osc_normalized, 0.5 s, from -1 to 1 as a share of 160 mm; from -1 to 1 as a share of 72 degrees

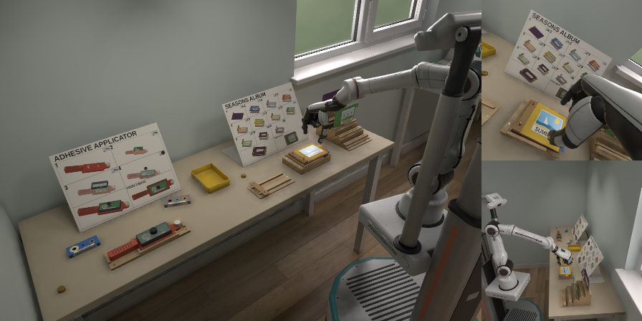R 528 214 134, 0 15 -99, 96 26 4, 48, tips 22 18 177, 21 113 178, 9 62 106, -14 57 94, -30 56 85. Base. Camera -716 944 924, 80 -25 -54, -32 -95 -4

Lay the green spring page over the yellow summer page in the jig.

[0.220, -0.612, 0.313, 0.149, 0.018, -0.010, 0.71, 0.000, 0.099, 0.000, 0.004, -0.125, 0.001, 0.000, 0.000, 0.000, 0.000, 0.000, 0.000, 0.000, 0.000, 0.000, 0.000, 0.000, 0.000]
